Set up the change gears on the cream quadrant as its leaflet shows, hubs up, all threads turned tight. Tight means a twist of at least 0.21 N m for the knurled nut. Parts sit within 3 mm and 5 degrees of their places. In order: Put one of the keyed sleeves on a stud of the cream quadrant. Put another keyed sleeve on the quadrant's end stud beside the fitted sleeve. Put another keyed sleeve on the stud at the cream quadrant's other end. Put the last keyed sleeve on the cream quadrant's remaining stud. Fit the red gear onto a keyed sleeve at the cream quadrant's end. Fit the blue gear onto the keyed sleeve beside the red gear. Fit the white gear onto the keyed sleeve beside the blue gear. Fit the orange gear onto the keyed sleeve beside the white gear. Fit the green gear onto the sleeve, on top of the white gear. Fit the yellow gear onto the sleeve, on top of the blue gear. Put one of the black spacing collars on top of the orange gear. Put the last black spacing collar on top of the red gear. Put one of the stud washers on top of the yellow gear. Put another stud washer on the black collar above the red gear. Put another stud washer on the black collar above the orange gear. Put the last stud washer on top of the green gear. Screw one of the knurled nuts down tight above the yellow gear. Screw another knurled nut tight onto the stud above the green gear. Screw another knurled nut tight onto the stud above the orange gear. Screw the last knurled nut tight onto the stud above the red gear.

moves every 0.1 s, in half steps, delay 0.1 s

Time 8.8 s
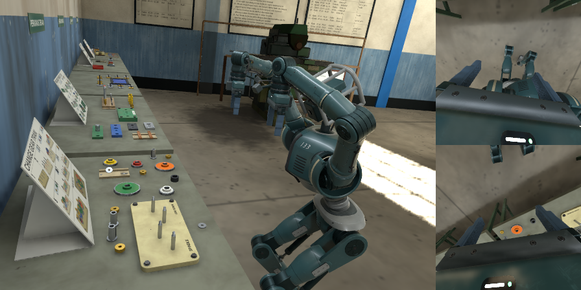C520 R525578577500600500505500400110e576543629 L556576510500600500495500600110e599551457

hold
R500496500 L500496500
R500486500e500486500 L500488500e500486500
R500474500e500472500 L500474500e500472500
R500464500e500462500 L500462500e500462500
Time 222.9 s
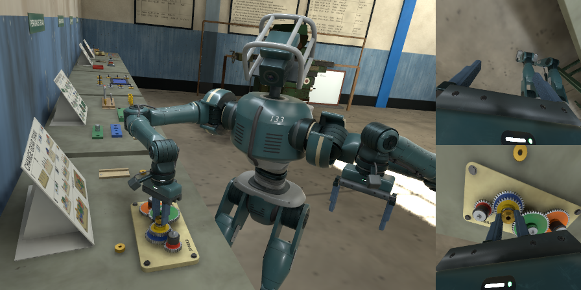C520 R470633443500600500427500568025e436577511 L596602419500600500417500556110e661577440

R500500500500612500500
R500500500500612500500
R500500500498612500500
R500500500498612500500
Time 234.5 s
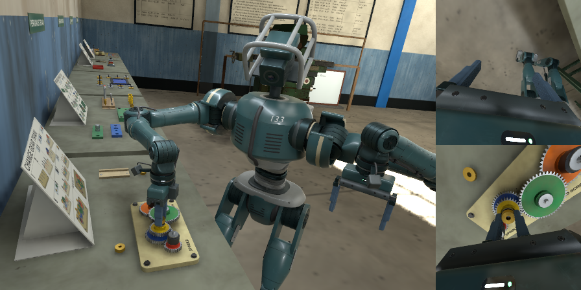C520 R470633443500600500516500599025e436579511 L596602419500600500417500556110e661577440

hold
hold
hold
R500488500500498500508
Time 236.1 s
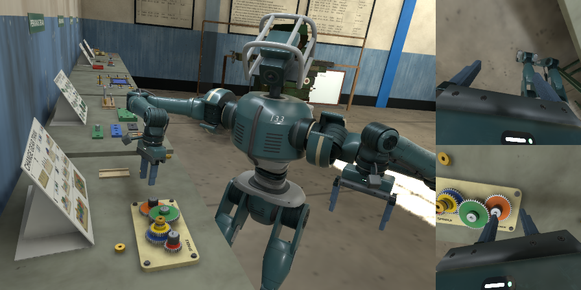C520 R450623489491599490426501567046e429573570 L596602419500600500417500556110e661577440

R485502606495430505500
R493502606492430503500
R501502607492430501500
R505502607492428501500e617500625
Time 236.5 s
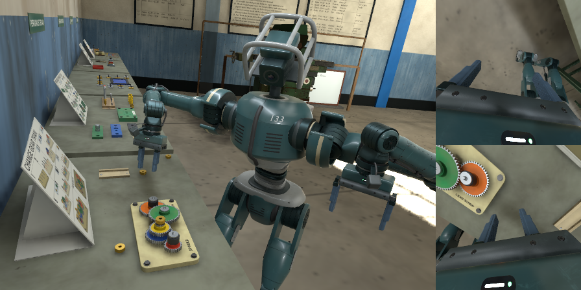C520 R447623513496598480402501520046e447571603 L596602419500600500417500556110e661577440

R507502604492430501500
R506504602492432499500
R507504604491430497500
R505502607493430495500e600512543
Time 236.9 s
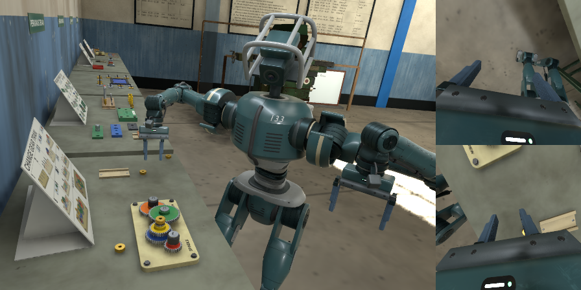C520 R448624536508596474405500468046e474572622 L596602419500600500417500556110e661576440

R505502609493430495500e581514526
R505504609493430495500e563510514
R506504611495432495500e550504510
R506504611497436492500e538488508
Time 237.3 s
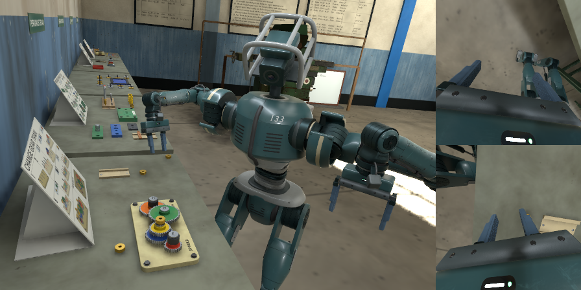C520 R449624560524594477434498425046e491575626 L596602419500600500417500556110e661576440

R505502609499438492500e529452505
R503506609499440494500e518436499
R503518607501444494500e507438495
R502534599501450494500e501462496
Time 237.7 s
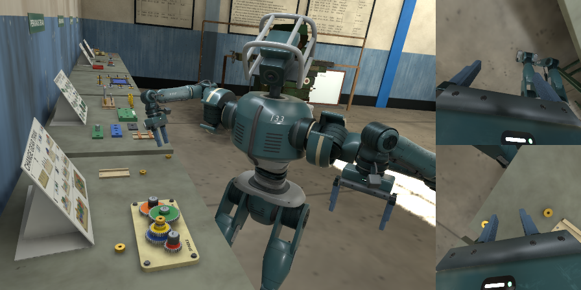C520 R450625581536592486469498405046e495567627 L596602419500600500417500556110e661577440

R497552583501462496500
R496560561502476498500
R496552539502488498500
R497534521
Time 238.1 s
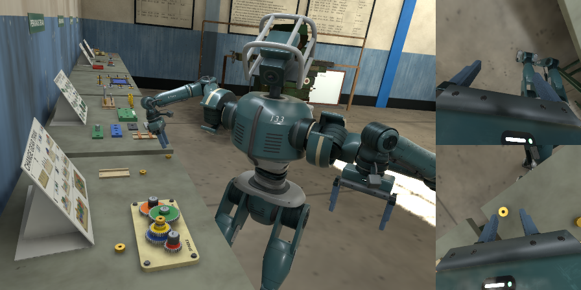C520 R450637600542591498498499400046e494564626 L596602419500600500417500556110e661577440

R497514509
hold
hold
R504514499
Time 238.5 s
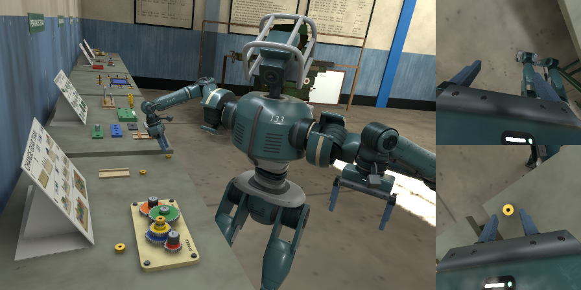C520 R450640602542591499499499400046e494564626 L596602419500600500417500556110e661577440

R508528501
R512536500e507516503
R514536500500498502500e504516501
R512530500e500502500
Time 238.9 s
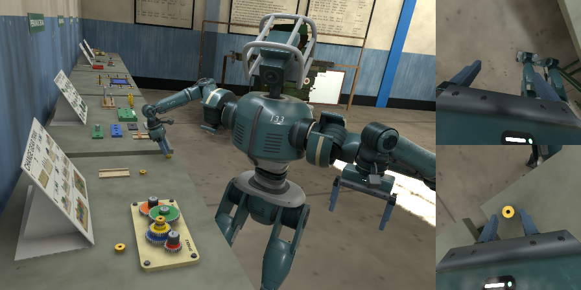C520 R452645602542591499499499400046e494566626 L596602419500600500417500556110e661577440

R508520501e496492499
R504512499
hold
hold
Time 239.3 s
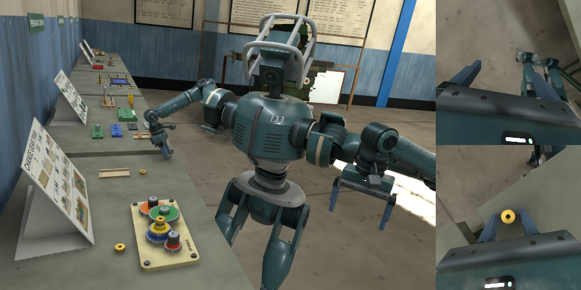C520 R453650602541591499499500400046e494566626 L596602419500600500417500556110e661577440

R500498500500500500469
hold
hold
hold
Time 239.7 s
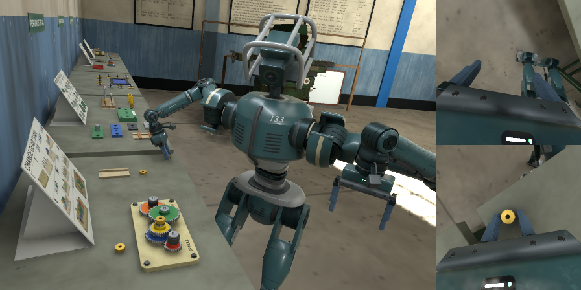C520 R453650602541591499499500400028e494566626 L596602419500600500417500556110e661577440

hold
hold
R500498500
R500480500
R501458494500498500500
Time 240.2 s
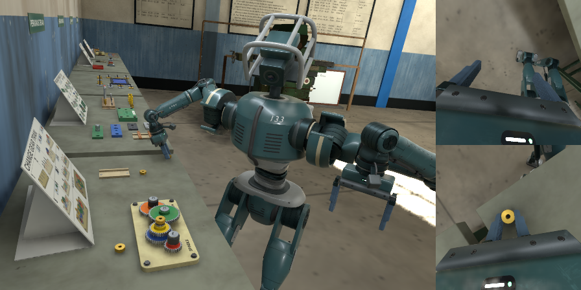C520 R453650602541591499499500400025e494566626 L596602419500600500417500556110e661577440

R504450463500494500500
R507454430500490500500
R506464410500486500500e465500494
R506474400500486498500e448510492
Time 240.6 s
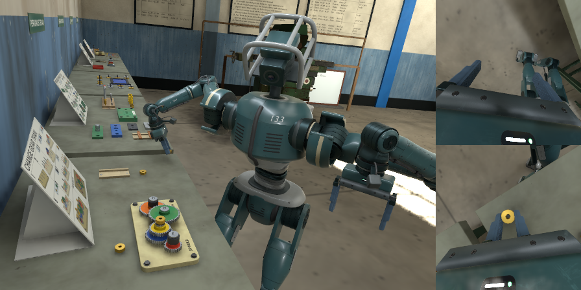C520 R454639591541591502505500400025e492562626 L596602419500600500417500556110e661576440

R508480395500486498500e435514488
R510482395500484500500
R510480395498484500500
R508480395498484500500
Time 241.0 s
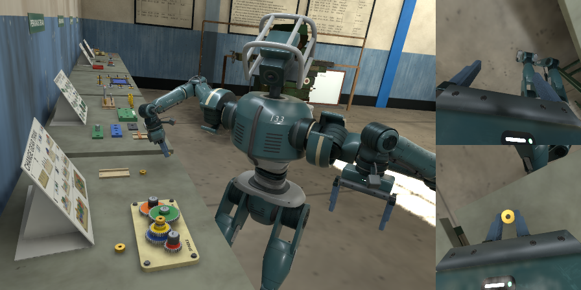C520 R456635571541591507516500401025e480564623 L596602419500600500417500556110e661577440

R508482395498484500500
R508482395500484498500
R508480395500482498500
R506480396498482500500
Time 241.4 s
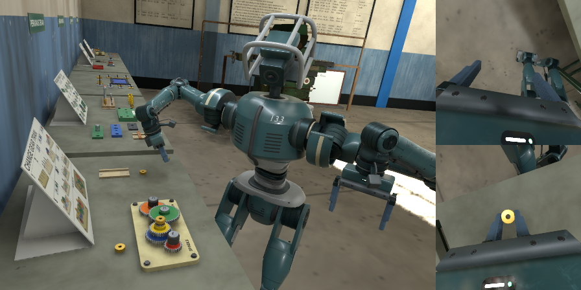C520 R458630545540591513530500405025e452569608 L596602419500600500417500556110e661576440

R506482398498484500500
R508482395498482500500
R508482395500482500500
R508482395500484500500
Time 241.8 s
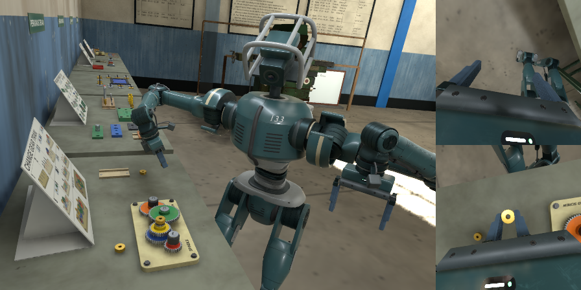C520 R460626522537591518543500410025e434574584 L596602419500600500417500556110e661576440

R508488395498484500500e454508380
R507492394498484500500e467502380
R507498394500484500500e478506378
R509504393500484500500e489506380
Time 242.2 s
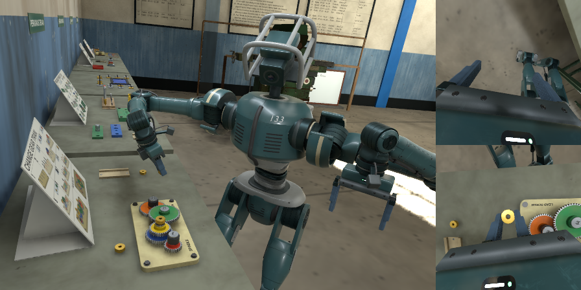C520 R461623502535591522552500415025e427576564 L596602419500600500417500556110e661577440

R508508395498486500500
R506508396498488500500
R506508400498492500500
R506510408498494500500
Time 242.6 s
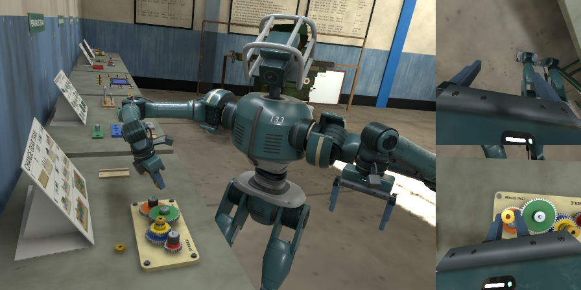C520 R464624475533591526562500422025e428577532 L596602419500600500417500556110e661577440

R505508428
R503506453
R500504478
R499502494
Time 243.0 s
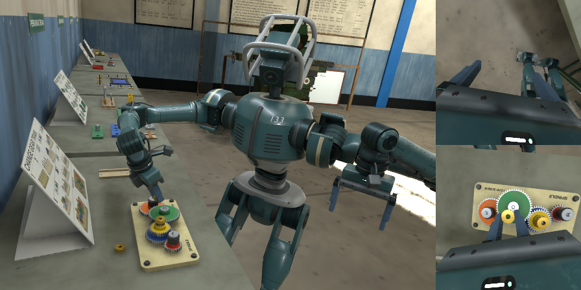C520 R465626461532591526564500423025e431578521 L596602419500600500417500556110e661577440

hold
hold
R500502502
R505504503
R507506503502500500500
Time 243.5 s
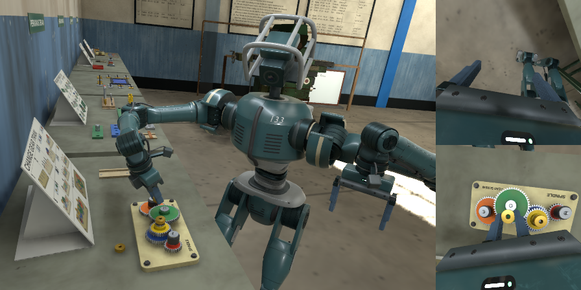C520 R465626461532591526564499423025e431578521 L596602419500600500417500556110e661577440

R509506503
R509506503
R509504505
R509504505
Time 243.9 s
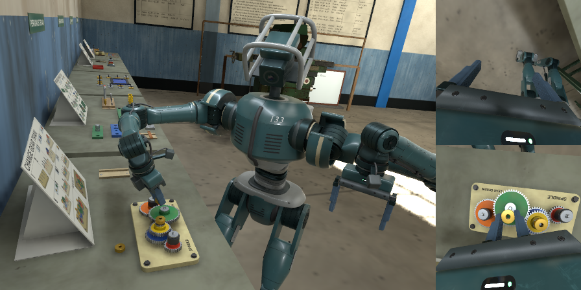C520 R467627462532591527564500423025e431579521 L596602419500600500417500556110e661577440

R509506503
R509506503
R509506503
R507506503
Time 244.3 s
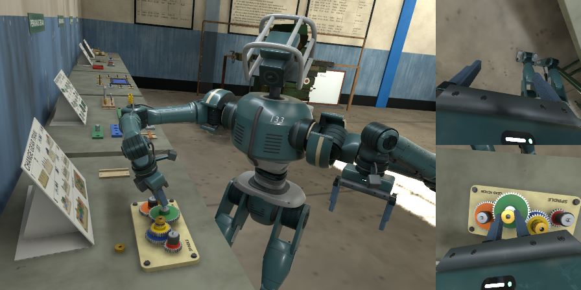C520 R469629463532591527564500423025e431580521 L596602419500600500417500556110e661577440

R507506503
R505506503
R502508502
R500510500
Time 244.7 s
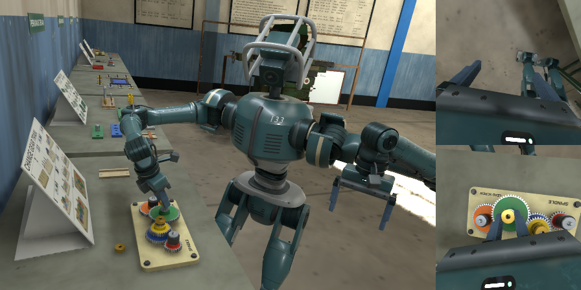C520 R470630463532591527564500423025e431581521 L596602419500600500417500556110e661577440

R500510500
R498508502
R500500500
R498500500
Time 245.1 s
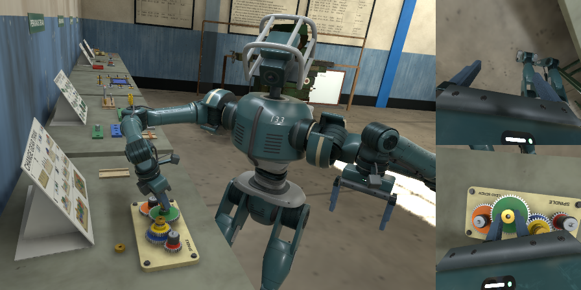C520 R470631463532591527564500423025e432581521 L596602419500600500417500556110e661577440

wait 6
R498498500
R498496500
hold
hold
hold
R500500500
hold
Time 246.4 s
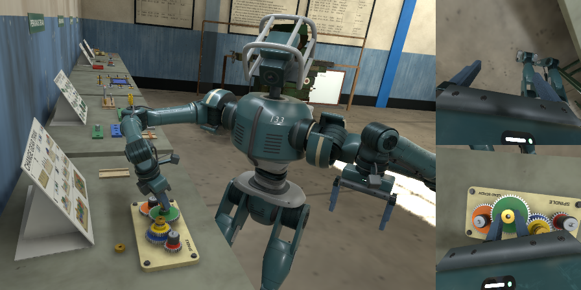C520 R470631463532591527564500423025e432581521 L596602419500600500417500556110e661577440

hold
hold
R500500500500500500510
hold
hold
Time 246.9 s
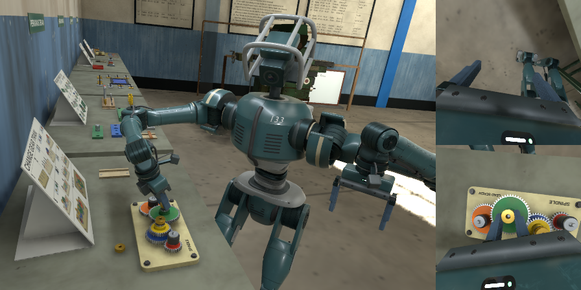C520 R470631463532591527564500423032e432581521 L596602419500600500417500556110e661577440

hold
hold
R500500500488480512500
R498502500472452527500
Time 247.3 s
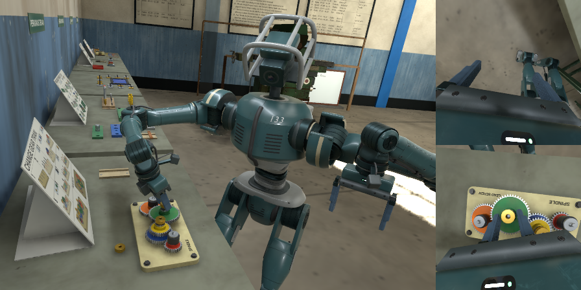C520 R470632463527593525568500427035e431581521 L596602419500600500417500556110e661577440

R498502500459436533500
R498500498454432530500
R498500498464432518500
R500500498483432507480
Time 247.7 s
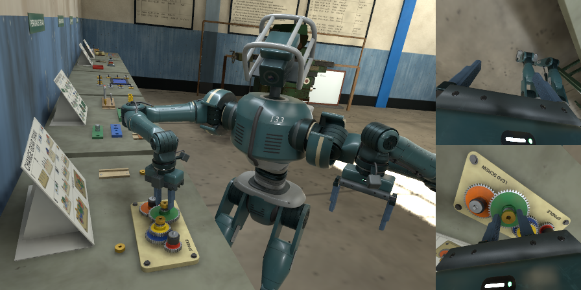C520 R470632463500600502595500470035e430578526 L596602419500600500417500556110e661577440

R500500500494454501500
R500500500500482500500
hold
R500500500500502500500
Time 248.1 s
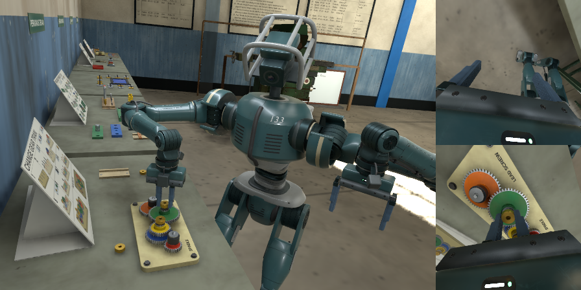C520 R470632463499600499600501491025e429578527 L596602419500600500417500556110e661577440

R500500500500536500500
R500500502500580498500e500494500
R500500502500604498500
R498500502500612500500
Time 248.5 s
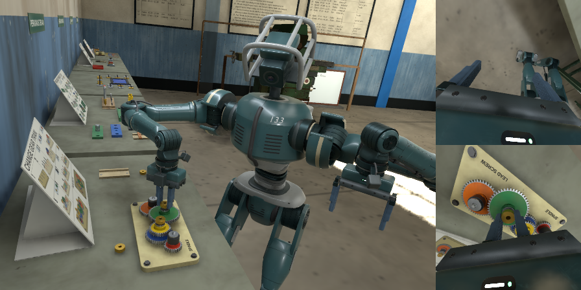C520 R470632463499600499582500443025e429578527 L596602419500600500417500556110e661577440

R500500502500612500500
R500500500500612498500
R500500500500612498500
R500500500500612500500
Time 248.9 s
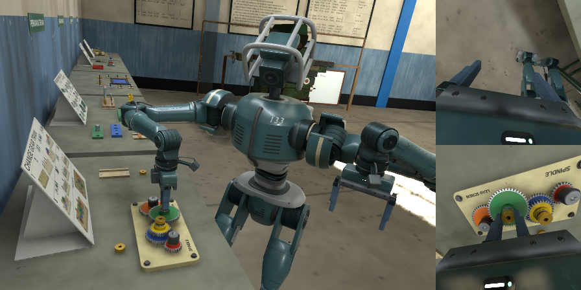C520 R470632463500600500511500401025e429579527 L596602419500600500417500556110e661577440

R500500500498612500500
R500500500498612500500
R500500500498612500500
R500500500498612500500e499498504
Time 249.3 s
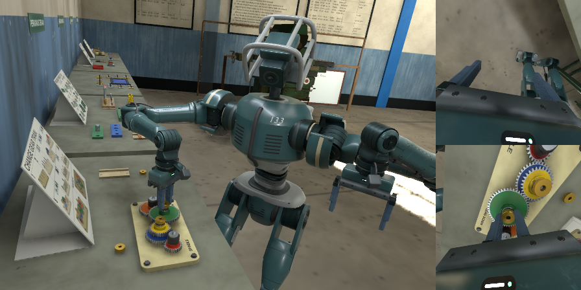C520 R470632463500600500432500426025e429580527 L596602419500600500417500556110e661577440

R500500500498612500500
R500500498498612500500
R500500498498612500500
R498500498498612500500
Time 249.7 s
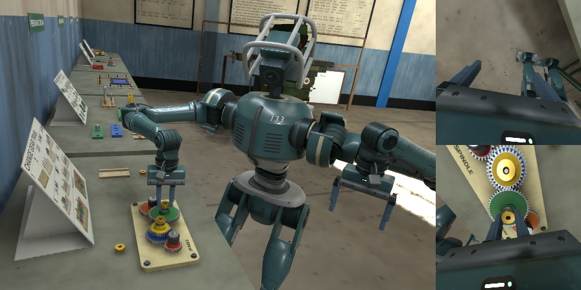C520 R470632463500600500400500503025e430581527 L596602419500600500417500556110e661577440

R498500498500612500500e498500502
R498500498498614500500
R498500498498612500500
R498500498500612500500
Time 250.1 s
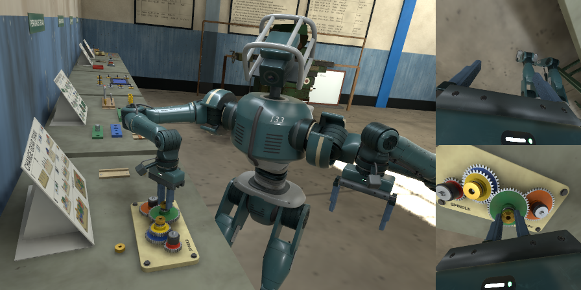C520 R470632463500600500429501570025e429581527 L596602419500600500417500556110e661577440

R498500498500612500500
R498500498498612500500
R496500501498578500500
R496500501500534500500
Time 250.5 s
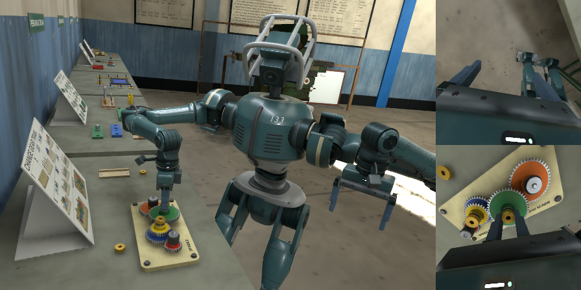C520 R470632463500600499507501600025e430583527 L596602419500600500417500556110e661577440

hold
hold
R500500500500500500500
hold
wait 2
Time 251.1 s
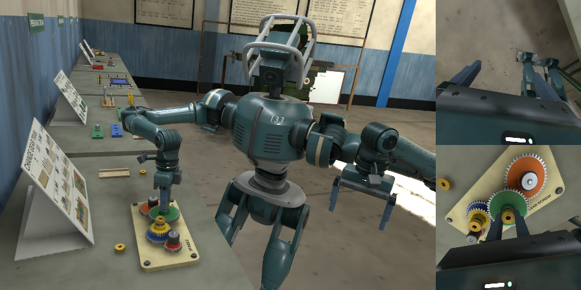C520 R470632463500600499511500599025e430583527 L596602419500600500417500556110e661577440

R498500500500500500510
hold
hold
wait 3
R502500500500490500500
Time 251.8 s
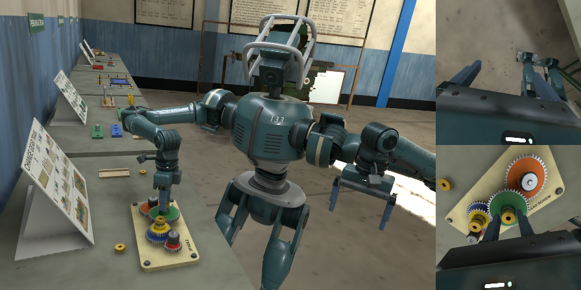C520 R470632463500600499511501599035e430583527 L596602419500600500417500556110e661577440

R500500500500450500500
R500500500500410500500
R498500500500392500500
R500500500500388500500
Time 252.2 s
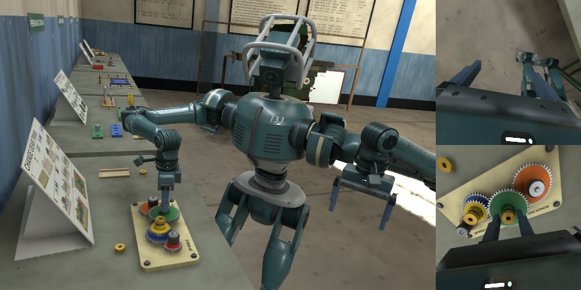C520 R470632463500600500465501594035e430583527 L596602419500600500417500556110e661577440

R500500500500386500500
R500500500500388500500
R500500500500388500500e500490498
R500500500500388500500
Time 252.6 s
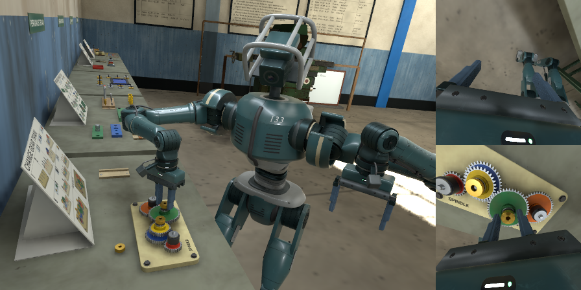C520 R470632463500600500410500544035e430582527 L596602419500600500417500556110e661577440

R500500500500388500500
R500500500500388500500
R500500500500386500500
R500500500500388500500
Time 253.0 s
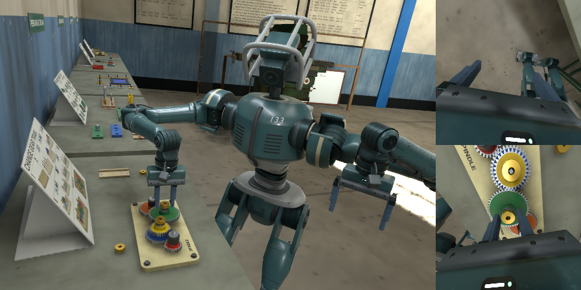C520 R470632463500600500413500452035e430581527 L596602419500600500417500556110e661577440

R500500500500388500500e498492502
R500500500500390500500
R500500500500388500500
R500500500500388500500
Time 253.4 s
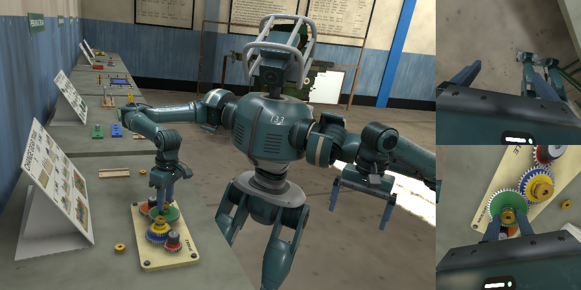C520 R470632463500600500479500402035e429580527 L596602419500600500417500556110e661577440

R500500500500388500500
R500500500500388500500
R500500500500388500500
R500500500500388502500e500488498
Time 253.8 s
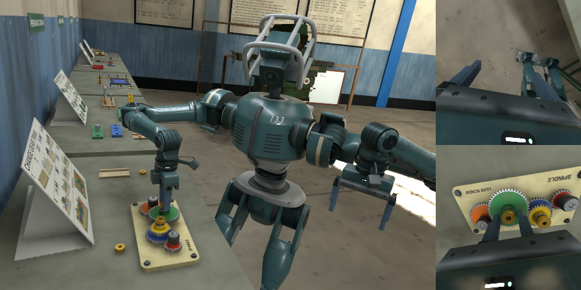C520 R470632463500600499560500420035e429580527 L596602419500600500417500556110e661577440

R500500500500388502500
R500500500500396500480
R500500500500434500500
hold
